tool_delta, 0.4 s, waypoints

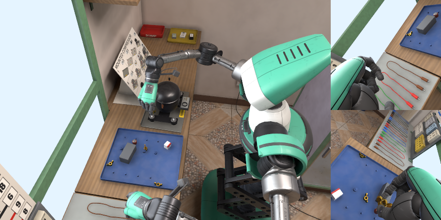R -59 832 779, 0 100 0, -26 0 -96, 4, tips 15 33 124, 16 60 125, 7 44 64, -10 42 57, -21 41 52. L -71 811 315, -1 100 1, 80 2 -60, 27, tips 16 -18 106, 17 -76 107, 6 -43 74, -10 -40 66, -21 -39 59. Base. Camera 1848, 0 73 69, 100 0 0

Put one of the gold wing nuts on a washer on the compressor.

R480401488500501513496t501508497i501492498m500501499r499501499l500501499 L500500500500500500500t500500500i500501500m500500499r500500500l501500499 B500500500
